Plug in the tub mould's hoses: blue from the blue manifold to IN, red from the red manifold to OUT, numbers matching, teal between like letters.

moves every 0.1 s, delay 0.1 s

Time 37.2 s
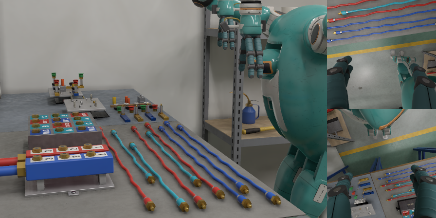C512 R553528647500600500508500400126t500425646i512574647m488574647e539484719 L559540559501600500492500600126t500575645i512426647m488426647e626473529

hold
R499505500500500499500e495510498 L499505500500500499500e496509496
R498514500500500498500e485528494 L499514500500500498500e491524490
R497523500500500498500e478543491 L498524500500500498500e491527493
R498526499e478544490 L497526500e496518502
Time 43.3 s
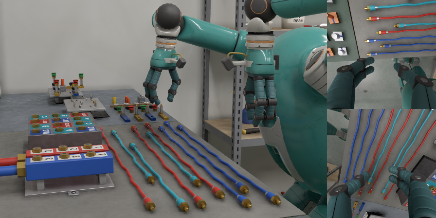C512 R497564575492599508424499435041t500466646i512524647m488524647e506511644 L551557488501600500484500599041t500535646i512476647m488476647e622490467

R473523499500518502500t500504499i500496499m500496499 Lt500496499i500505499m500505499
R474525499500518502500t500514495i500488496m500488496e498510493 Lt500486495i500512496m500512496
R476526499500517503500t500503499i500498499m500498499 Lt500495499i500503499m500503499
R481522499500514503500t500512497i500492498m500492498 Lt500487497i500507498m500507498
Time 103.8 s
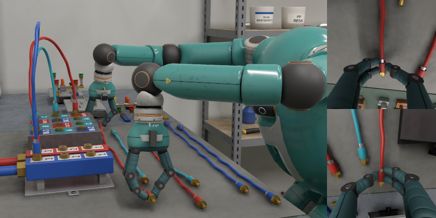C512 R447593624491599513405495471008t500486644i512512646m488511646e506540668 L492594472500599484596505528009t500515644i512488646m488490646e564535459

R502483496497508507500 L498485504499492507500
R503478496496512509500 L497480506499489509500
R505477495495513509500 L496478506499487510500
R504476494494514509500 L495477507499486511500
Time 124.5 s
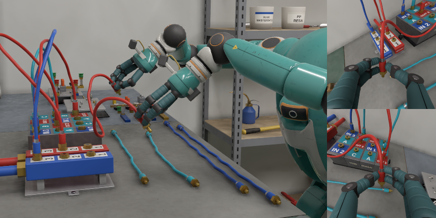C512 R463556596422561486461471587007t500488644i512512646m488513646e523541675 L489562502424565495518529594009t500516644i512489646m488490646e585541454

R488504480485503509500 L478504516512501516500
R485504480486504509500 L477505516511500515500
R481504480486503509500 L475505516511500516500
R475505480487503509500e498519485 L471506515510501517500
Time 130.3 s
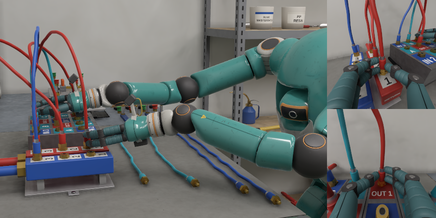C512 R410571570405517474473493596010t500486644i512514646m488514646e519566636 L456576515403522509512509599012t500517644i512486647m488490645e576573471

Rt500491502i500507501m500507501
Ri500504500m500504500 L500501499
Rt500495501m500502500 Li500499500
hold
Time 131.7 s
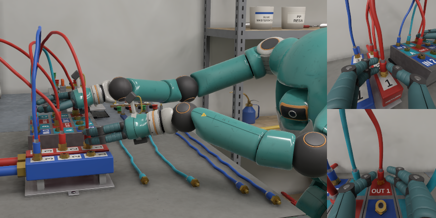C512 R414569572405520475473494596021t500480645i512520646m488518647e519567641 L457576514403522509511509599015t500519643i512485646m488488645e577573471

R547497514503500492500e506500535 L511497500499500496500t500500501i500496501m500495501
R550497515503500492500t500501500m500500499e506500532 L514498499499500494500m500494501
R552497516503500492500m500499500e507501529 L521496498499500492500t500501502
R551496517503500492500e507498527 L527494497499500489500t500501501
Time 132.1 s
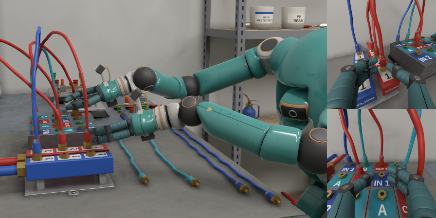C512 R438568578409532475472494596023t500479645i512520646m488520646e523568658 L463575514405530509512509599019t500519644i512482647m488484646e580568466

R548496521506499491500e505492527 L534493496496500486500t500501501m500498500
R544497526510498491500e505486528 L538494495493501484500
R538496530513497491500e504480528 L539494494491501484500
R533496532514496491500t500499500i500501500m500502500 L538494493490500484500t500502500i500498500m500498500
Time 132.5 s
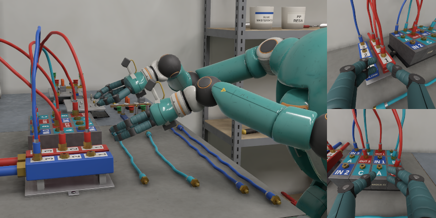C512 R456566586413544477469489594023t500479645i512520646m488519647e525565667 L476572512412547507514513598021t500520645i512481647m488482646e583559459

R530498532516495490500 L537497493489500483500m500498500
R527497532516495490500 L536496493488501484500t500502500i500498500e503472493
R525497532517496491500t500499500i500501500 L535496493488501485500e502474495
R524497532517496491500 L534496493488501485500e500478498
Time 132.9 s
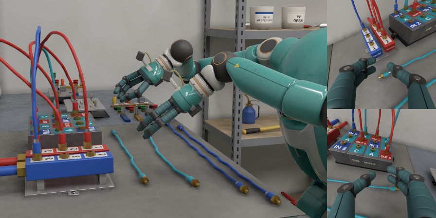C512 R471565601423561484459471587025t500479645i512520646m488521647e528553680 L495571508427568496520526594025t500522645i512480647m488480646e585544454

R522497531517495491500 L532498493488501485500e498481500
R520498530516494491500 L531498493488502485500
R520500528515492491500 L530499494489503486500
R519501527515491491500 L528501494490504487500
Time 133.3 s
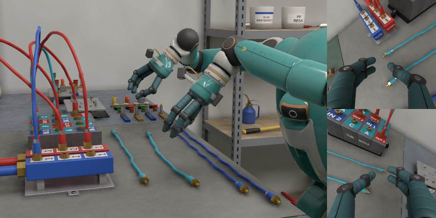C512 R481564615432573494448457573026t500478645i512521646m488521647e532544689 L510569505443581485529538588026t500522645i512479647m488479646e585537454

R517503526514491491500 L526503494491506487500
R515505524513490491500 L525504495492507487500
R514506521512488490500 L523505495494508487500
R513507520511488490500e515485515 L521505495495509488500
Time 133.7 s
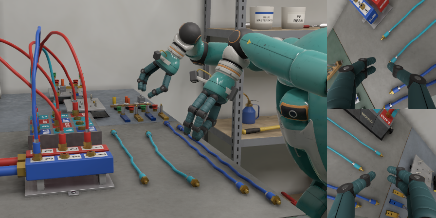C512 R488565625442581501434452557026t500478645i512521646m488521647e537539694 L521571502455587479543542580026t500522645i512479647m488479646e586534453

R512508519510488491500e515485513 L519506495495509489500
R511509517510487491500e514486512 L518508496496510489500
R510510516509486490500e512490509 L516508497497510489500
R509510515508486490500e511492508 L515508496497510489500
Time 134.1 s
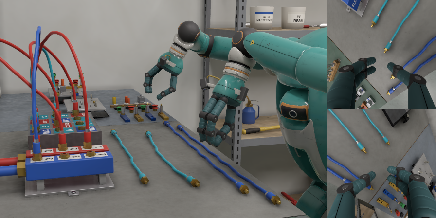C512 R494569633453588504418455535026t500478645i512521646m488521647e543533700 L530573500468592478561538570026t500522645i512479647m488479646e589532452

R509511514508486490500e510492508 L515509496498511489500
R509511513508485490500e508493505 L514510496499512490500
R508511512507485490500e506496504 L512509497499512490500
R507512512506485490500 L512511497499512490500
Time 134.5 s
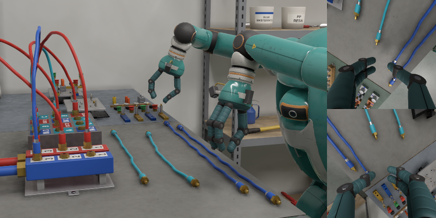C512 R498573639466594506407466511026t500478645i512521646m488521647e548529703 L536577499479595479577529557026t500522645i512479647m488479646e592532451

R506512511506485490500 L510510497500512490500
R506513510506485490500 L510511497500512490500
R506513509506486491500 L510510497501511491500
R505512508505487491500 L509510498501510492500
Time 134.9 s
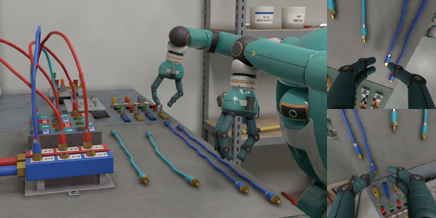C512 R501579644479598509403481486026t500478645i512521646m488521647e549529704 L542582497490598482590517541026t500522645i512479647m488479646e593533450

R504510506504489492500 L506508498501509493500
R503507505503492494500 L504506499501507495500
R502505503501495497500 L503504499500504497500
R501503501501498499500 L502502500500502498500
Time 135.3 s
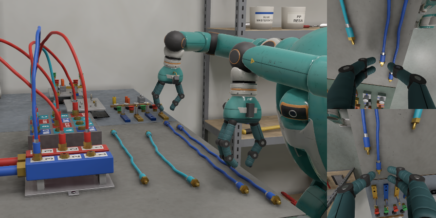C512 R503583647489599512405493469026t500478645i512521646m488521647e548531704 L545585497498599484596507529026t500522645i512479647m488479646e594534449

L501501500
R500500500500500500500
hold
hold
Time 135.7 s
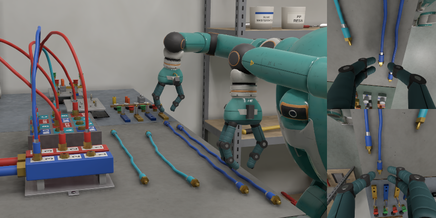C512 R504584648490599512406495467026t500478645i512521646m488521647e548531704 L545586496499599484596505527026t500522645i512479647m488479646e594534449

hold
hold
L499499501
hold
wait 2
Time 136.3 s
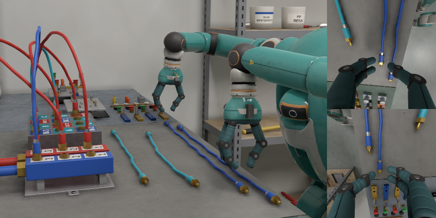C512 R504584648490599512406494467026t500478645i512521646m488521647e548531704 L545586497499599484596505527026t500522645i512479647m488479646e594534450

R500512501500503499500 L499512497500501500500
R500524502500506499500 L499524494
R500527502500505500500 L499526495500501500500
R500523501500503500500 L499523497
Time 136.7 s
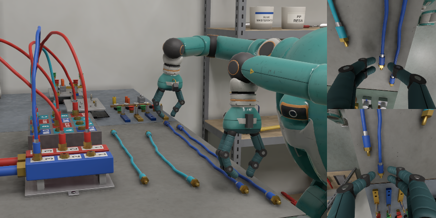C512 R504591648492599513404495473026t500478645i512521646m488521647e548533704 L545592495499599484596505526026t500522645i512479647m488479646e595537449

R501520500500501500500 L500520499
R500515500 L500515500
R500508500 L500509501
hold
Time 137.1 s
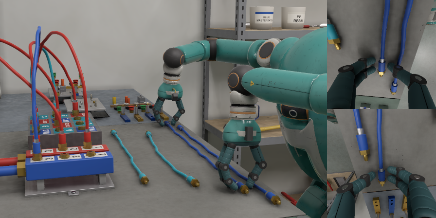C512 R504597648491599513404495474025t500479645i512521646m488521647e548537704 L545598495499599484597505526025t500521645i512479647m488479646e596540449

Rt500503501i500495500m500494500 Lt500497501i500505500m500504500
hold
Rt500503501m500494500 Lm500504500
Rt500504500i500495500m500494499 Lt500497501i500505500m500504500
